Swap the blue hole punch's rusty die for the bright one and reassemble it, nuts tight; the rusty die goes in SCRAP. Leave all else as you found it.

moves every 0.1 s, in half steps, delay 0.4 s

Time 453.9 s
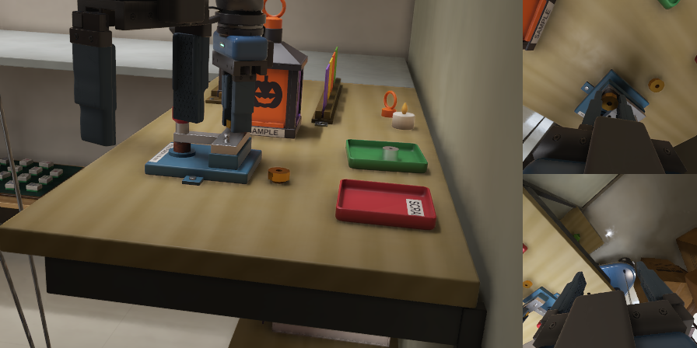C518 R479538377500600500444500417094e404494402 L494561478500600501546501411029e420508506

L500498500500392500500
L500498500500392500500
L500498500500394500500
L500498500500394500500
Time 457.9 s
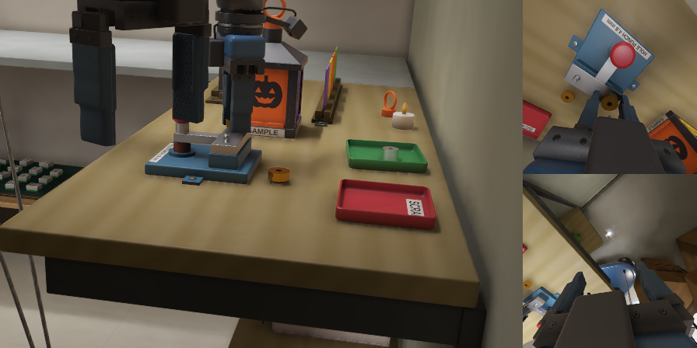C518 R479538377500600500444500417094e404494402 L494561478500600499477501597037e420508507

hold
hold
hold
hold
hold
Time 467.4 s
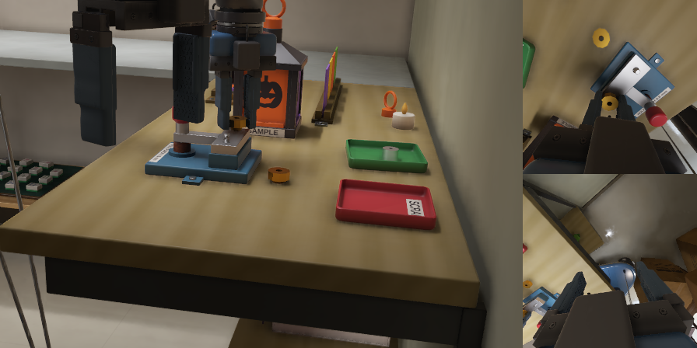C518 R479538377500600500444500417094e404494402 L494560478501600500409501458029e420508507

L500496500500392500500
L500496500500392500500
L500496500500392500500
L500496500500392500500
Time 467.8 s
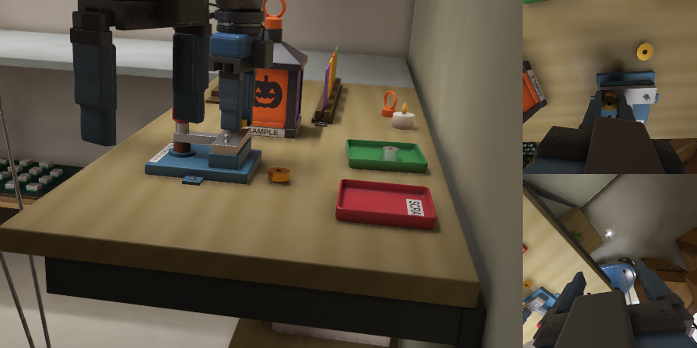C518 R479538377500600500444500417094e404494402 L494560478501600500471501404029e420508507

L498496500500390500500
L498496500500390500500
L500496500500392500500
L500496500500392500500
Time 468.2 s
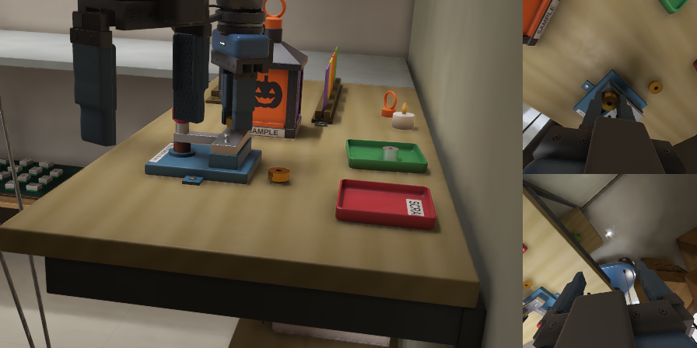C518 R479538377500600500444500417094e404494402 L494560478500600501551501414029e420508506

L500496500500392500500
L500496500500392500500
L500496500500390500500
L500496500500398500510
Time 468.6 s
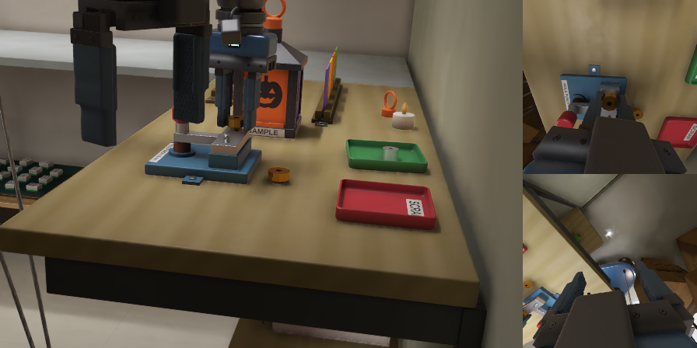C518 R479538377500600500444500417094e404494402 L494560478500600501598500481029e420508506

L500496500500438500509
L500496500500480500500
hold
L498500500500508500500
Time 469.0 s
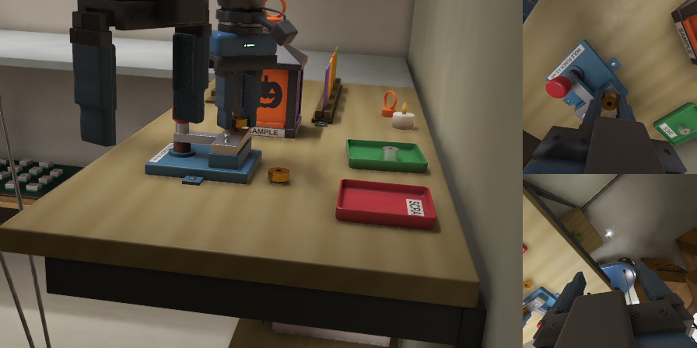C518 R479538377500600500444500417094e404494402 L494560478499600500580500560029e420508506

L498500500500546500500
L498500500500586500500
L498500500500602502500
L500500500500606502500
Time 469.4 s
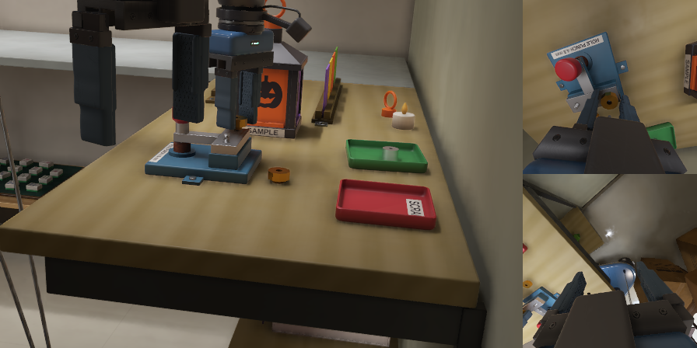C518 R479538377500600500444500417094e404494402 L495560478500600500560500580038e420507506

L500500500500606500500
L500500500498606500500
L500500500498606500500
L500498500500606500500
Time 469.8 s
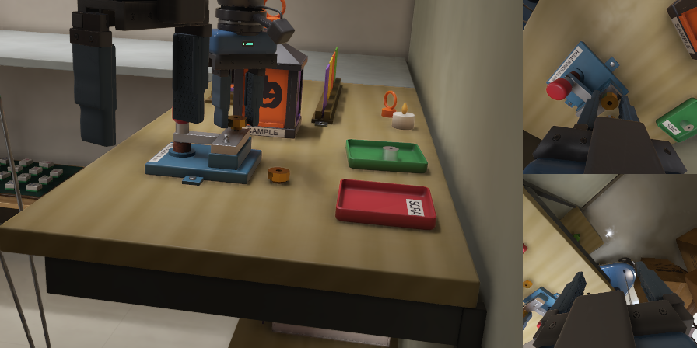C518 R479538377500600500444500417094e404494402 L494560478499600500593501537038e421508506

L498498500500606500500
L500500500500606500500
L500500500500606500500
L500500500500606500500
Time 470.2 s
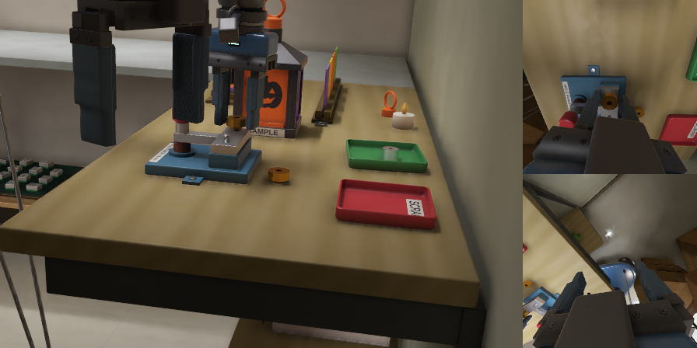C518 R479538377500600500444500417094e404494402 L494560478499600500590501457038e421508506

L500500500500606500500
L500500500500606500500
L500498500500606500500
L500498500500606500500
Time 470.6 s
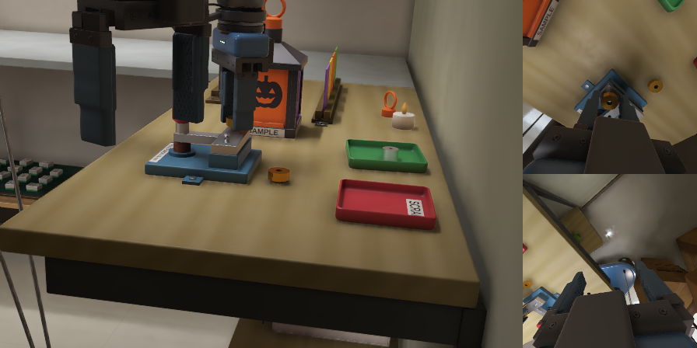C518 R479538377500600500444500417094e404494402 L494560478500600501531501405038e420508506

L500500500500606500500
L500500502500606500500
L500500500498606500500
L500500500498606500500
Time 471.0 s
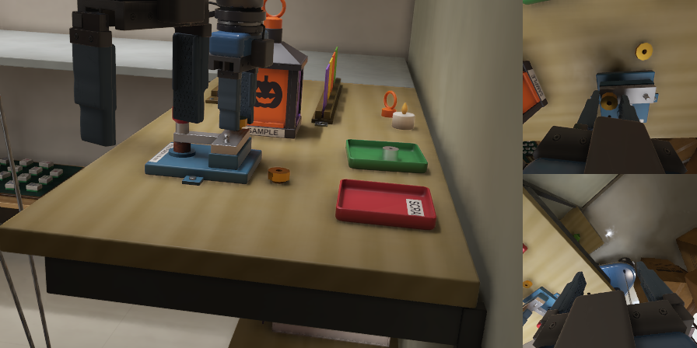C518 R479538377500600500444500417094e404494402 L494560478500600501452501413038e420508506

L500500500500606500500
L498498500500606498500
L498498500500606498500
L500500500500606500500
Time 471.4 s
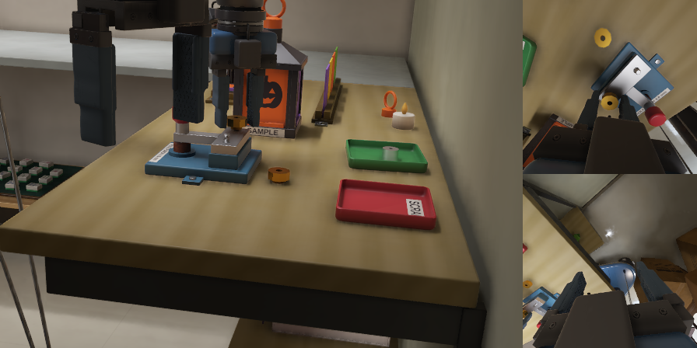C518 R479538377500600500444500417094e404494402 L495560478500600500403500475038e420508507

L500500500500606500500
L500500500500606500500
L500500500500606500500
L500498500500600500500
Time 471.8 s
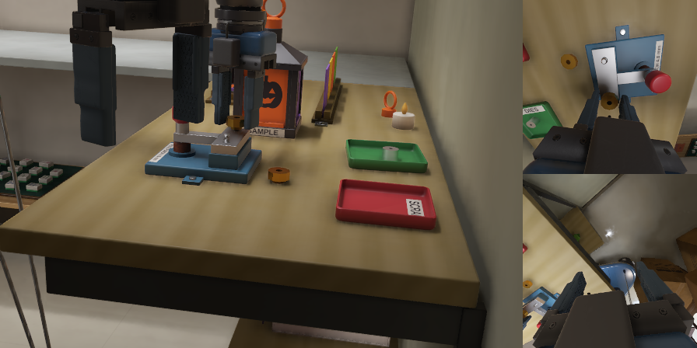C518 R479538377500600500444500417094e404494402 L494560478501600499416501554038e420508507

L498498500500562500500
hold
hold
L500500500500500500488
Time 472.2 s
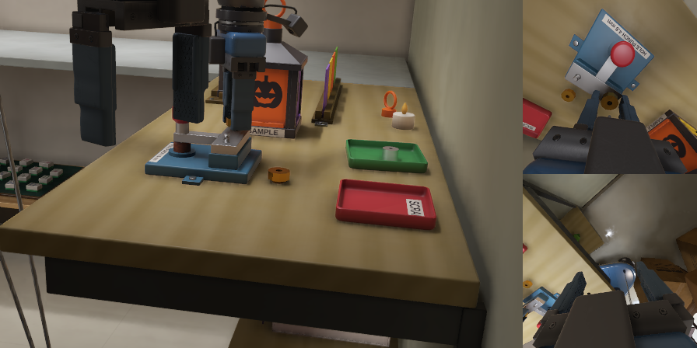C518 R479538377500600500444500417094e404494402 L494560478500600499482501598038e420508506

hold
hold
hold
hold
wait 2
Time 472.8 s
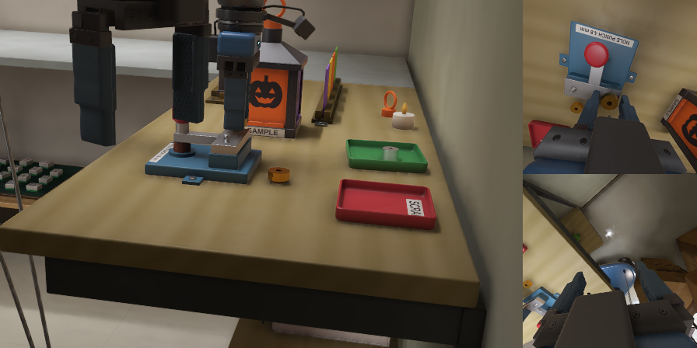C518 R479538377500600500444500417094e404494402 L494560478499600500509501600038e420508506

L500498500500500500496
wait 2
L500498500500454500500
L500498500500408500500
L500498500500396500500
L500498500500396500500
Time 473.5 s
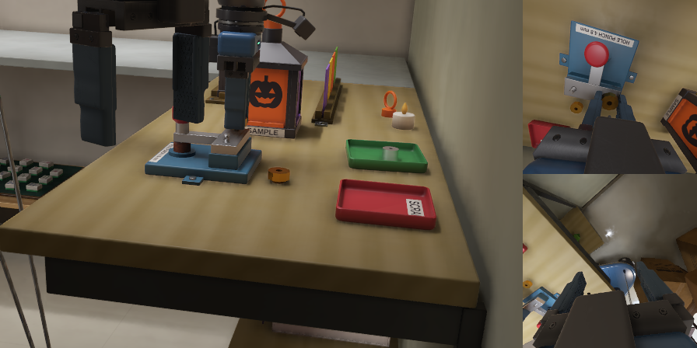C518 R479538377500600500444500417094e404494402 L494560478499600500509501600029e420508506

L500498500500394500500
L500498500500394500500
L500498500502394500500
L500498500502394500500
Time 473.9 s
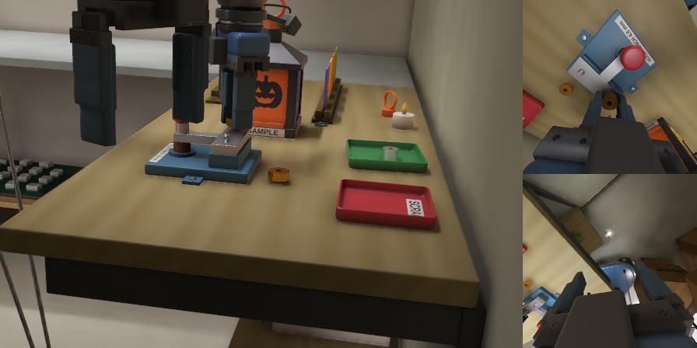C518 R479538377500600500444500417094e404494402 L494560478500600499447501585029e420508507

L500498500500394500500
L500498500500394500500
L500498500500394500500
L500498500500396500500
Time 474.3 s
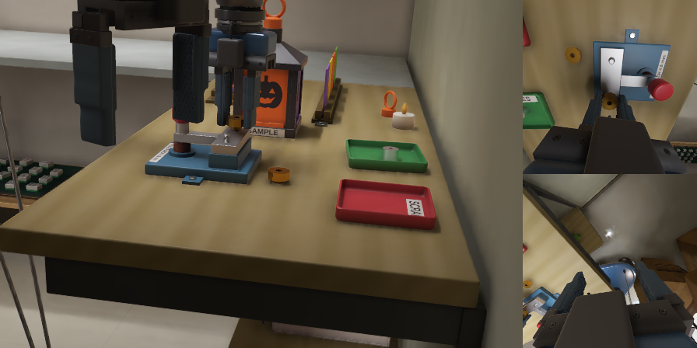C518 R479538377500600500444500417094e404494402 L494560478501600500402501520029e420508507

L500498500500396500500
L500498500500394500500
L500498500500394500500
L500498500500394500500
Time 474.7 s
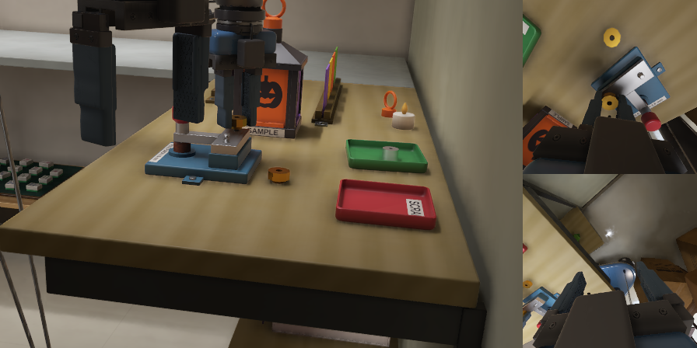C518 R479538377500600500444500417094e404494402 L494560478501600500418501442029e420508507

L498498500500394500500
L498498500500394500500
L498498500500394502500
L498498500500394500500
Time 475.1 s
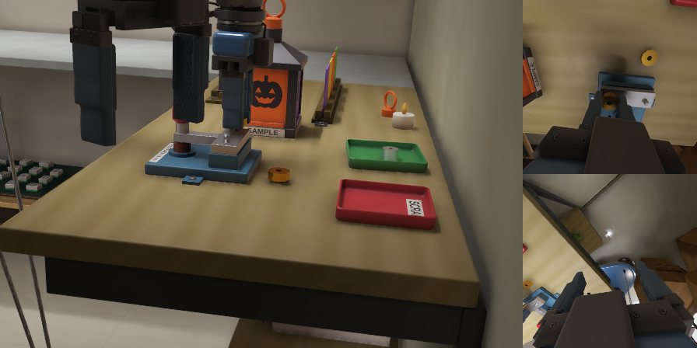C518 R479538377500600500444500417094e404494402 L495560478501600501485501401029e420508507

L498498500500394500500
L500498500500394500500
L500498500500394500500
L500498500500394500500
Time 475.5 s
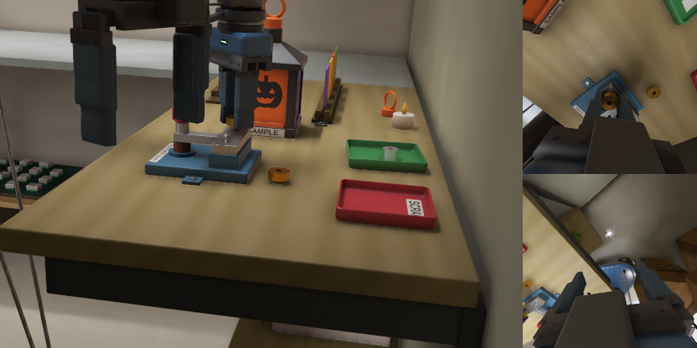C518 R479538377500600500444500417094e404494402 L494560478500600501562501422029e420508506

L500498500500394500500
L500496498500392500500
L500496498500392500500
L500496498500400500500
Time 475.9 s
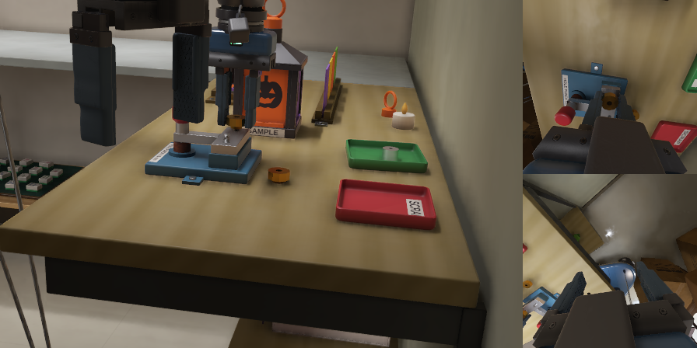C518 R479538377500600500444500417094e404494402 L494560478500600501600501492029e421508506

L500494500500438500500
L500492500500478500500
hold
hold
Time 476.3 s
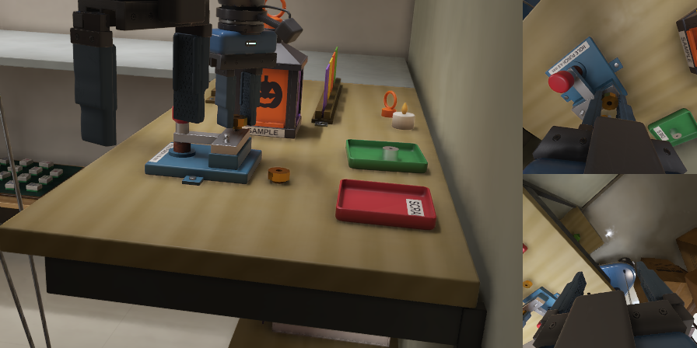C518 R479538378500600500444500417094e404494402 L494560478499600500574501567029e421508506

hold
L500496500500500500510
L500498500500508500509
L500498500500546500500
L500498500500588500500
L498500500500606500500
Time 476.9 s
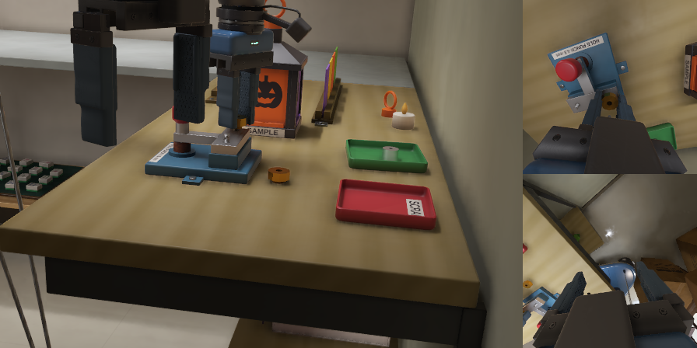C518 R479538377500600500444500417094e404494402 L494560478499600500560501580029e420508506

L498502500500608500500
L498500500500608500500
L498500500500610500500
L500500500500610500500
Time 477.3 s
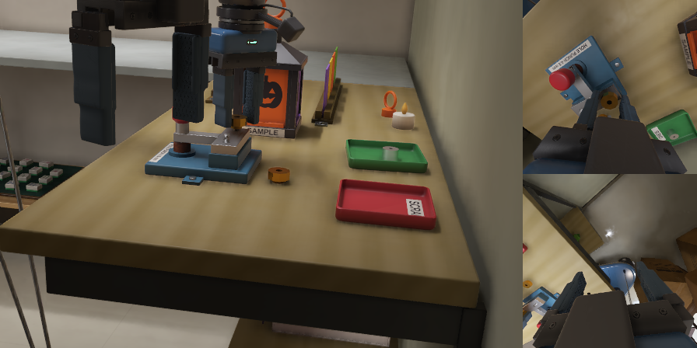C518 R479538377500600500444500417094e404493402 L495559478499600500584500554038e421507506

L500500500500608500500
L500500500500608500500
L500500502500608500500
L500498502500608500500
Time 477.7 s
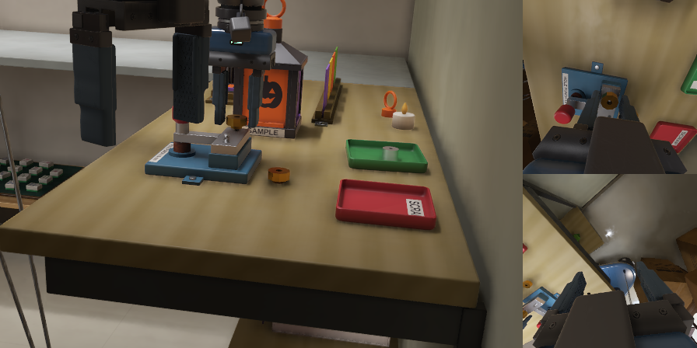C518 R479538377500600500444500417094e404494402 L494560478500600501596500474038e420508506

L500498500500602500500
L498500500500562500500
L498500500500520500500
hold
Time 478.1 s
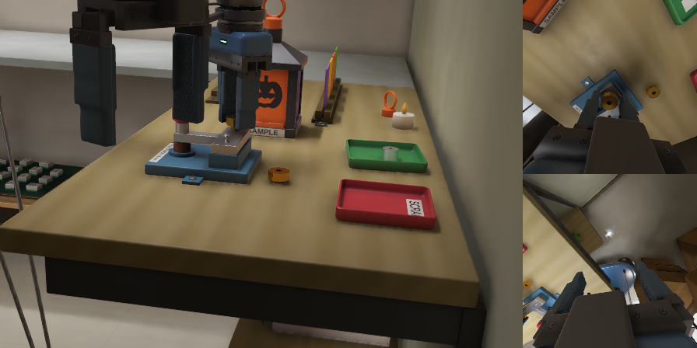C518 R479538377500600500444500417094e404494402 L495560478500600501545500411038e420508506

L500500500500500500482
hold
hold
hold
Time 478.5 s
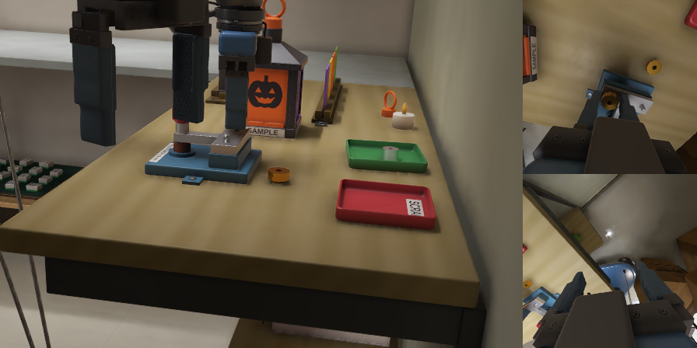C518 R479538377500600500444500417094e404494402 L494560478501600500498500400038e420508507

hold
L500498500
L500498500500492500500
L500498500500454500500
L500498500500412500500
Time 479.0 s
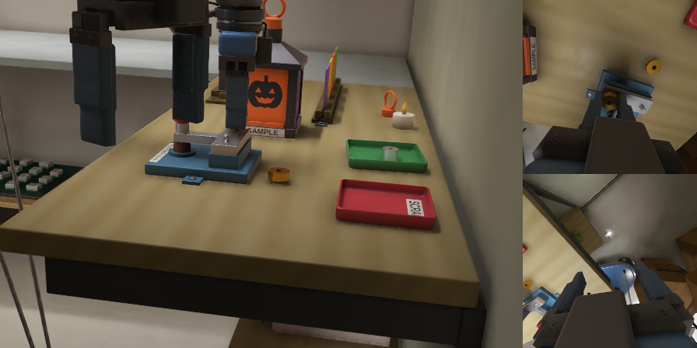C518 R479538377500600500444500417094e404494402 L494560478501600500498500400029e420508507

L500498500500396502500
L500500500500392502500
L500500500500390500500
L498498500500392500500
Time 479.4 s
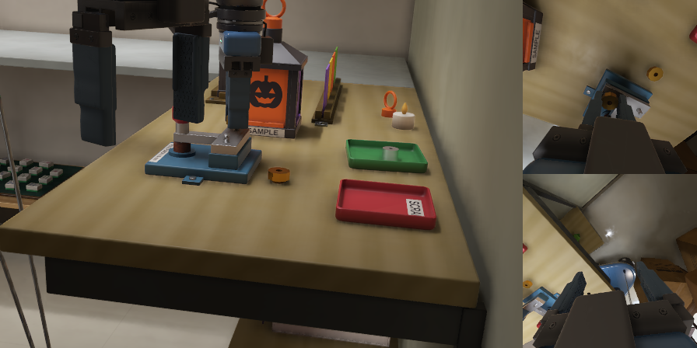C518 R479538377500600500444500417094e404494402 L494560478501600501523500403029e420508507

L498498500500392500500
L500498500500392500500
L500498500500392500500
L500498500502392500500
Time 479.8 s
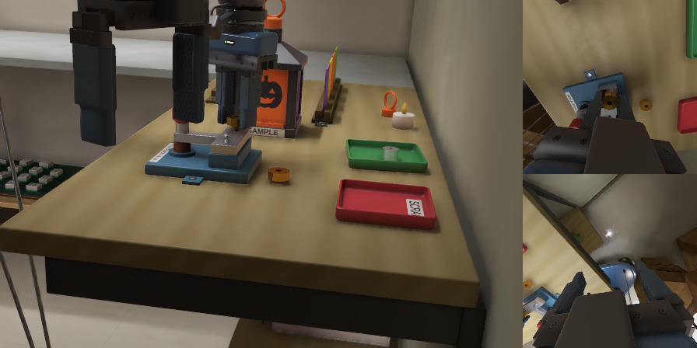C518 R479538377500600500444500417094e404494402 L494560478499600501587501452029e421508506

L500498500502390500500
L500498500500398500500
L500496500500438500500
L498496500500480500500
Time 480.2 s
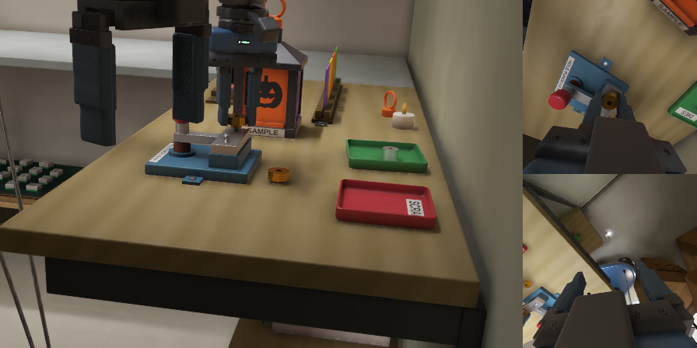C518 R479538377500600500444500417094e404494402 L494559478499600500595501532029e421508506

hold
L500498500
hold
hold
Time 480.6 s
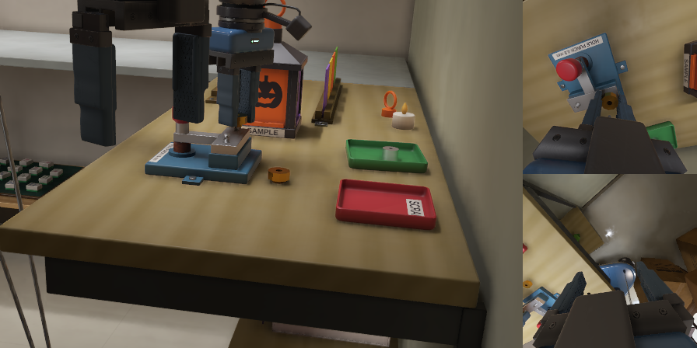C518 R479538377500600500444500417094e404494402 L494559478499600500561501580029e421508506

L500484500500522500500
L506470499500546500500
L528474496500568500500
L552486492500584500500
L562498492500590500500
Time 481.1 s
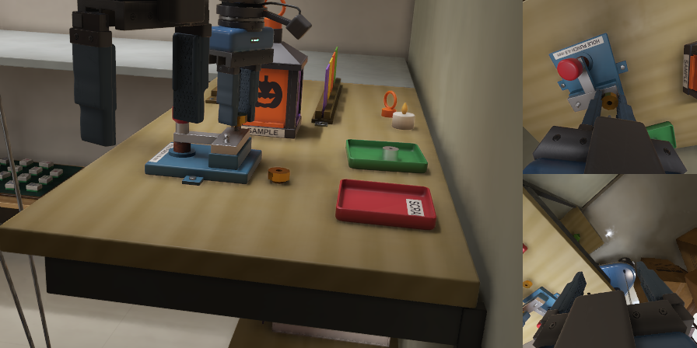C518 R479538377500600500444500417094e404494402 L494558478499600500563501578029e421508506

L562506492500592500500
L552522492500592498500
L538540495500592498500
L518552498500594498500
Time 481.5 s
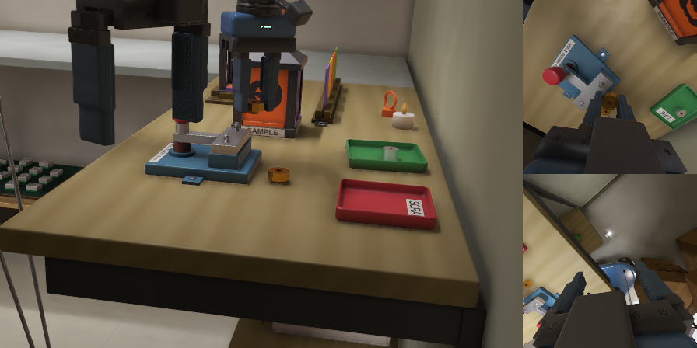C518 R479538377500600500444500417094e404494402 L502554477499600500594501533029e427507504

L504556499500592498500
L498552500500578500500
L498542500500560500500
L500528500500534500500
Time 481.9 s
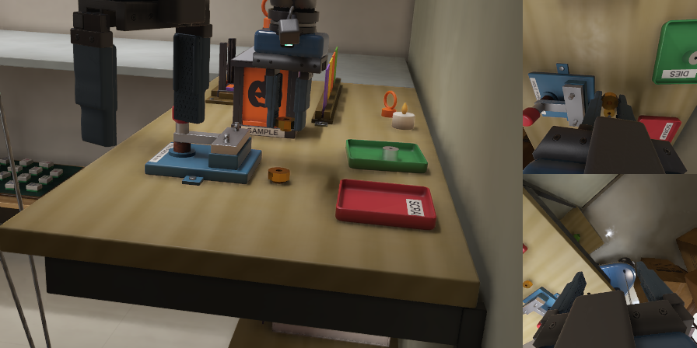C518 R479538377500600500444500417094e404494402 L513561476500600501593501463029e437505501

L500518500500512500513
hold
hold
hold
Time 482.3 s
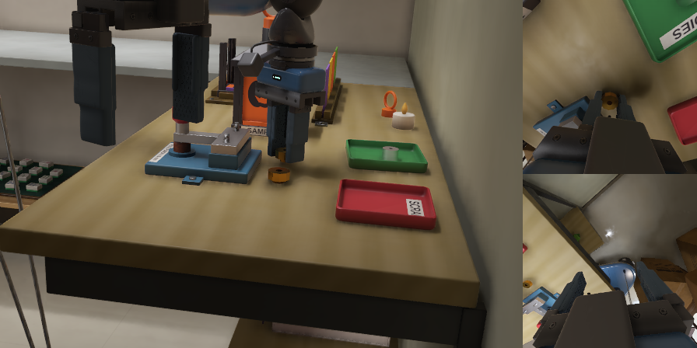C518 R479538377500600500444500417094e404494402 L513572476500600501561501421029e437505501

hold
hold
hold
hold
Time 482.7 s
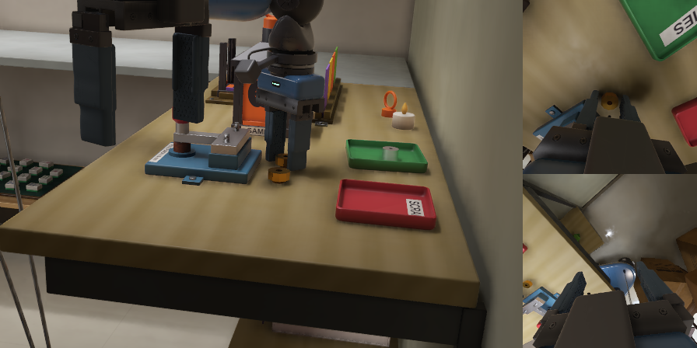C518 R479538377500600500444500417094e404494402 L513573475500600501559501420042e437505501

L500484500
L500466500500504500500
L498446500500520500500
L494434499498536500494
L468440495498546500500
L439456491500550500500
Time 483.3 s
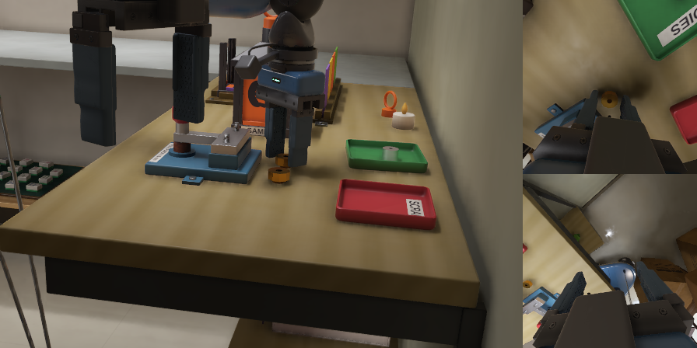C518 R479538377500600500444500417094e404494402 L513571475500600501559500419042e437505501

L417476488500552500500
L409492488500554502500
L409506488500552502500
L420514490500546500500
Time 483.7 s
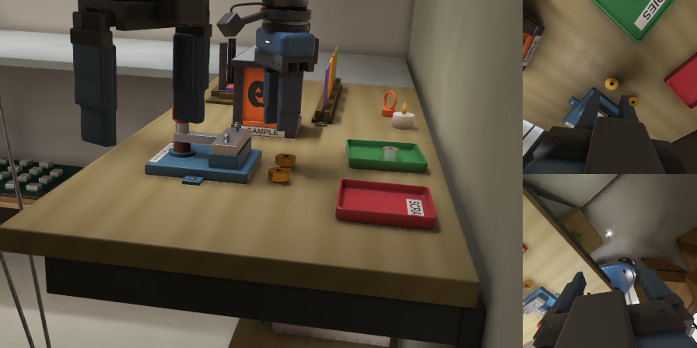C518 R479538377500600500444500417094e404494402 L508558475501600500534500406036e434506502

L449528493498530500500
L479538499498514502500
L494534499
L500524500500500500475
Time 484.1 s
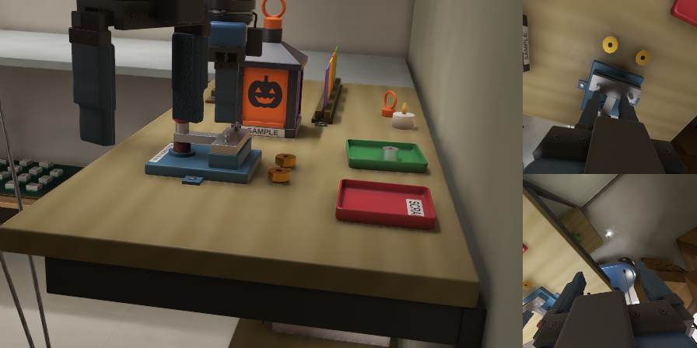C518 R479538377500600500444500417094e404494402 L489557471501600500495500400036e420508507

hold
hold
hold
L500500500
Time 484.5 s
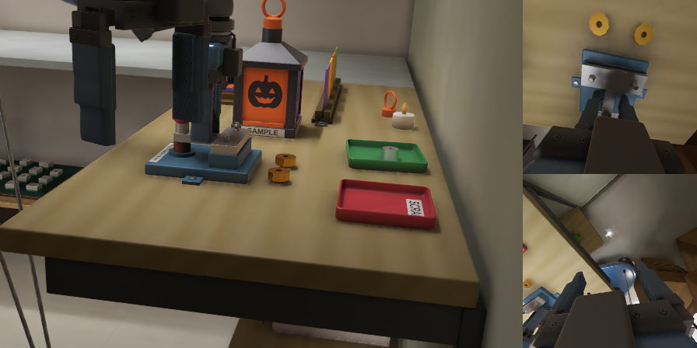C518 R479538377500600500444500417094e404494402 L484564471500600499484499401036e414507510

L500500500
hold
hold
hold
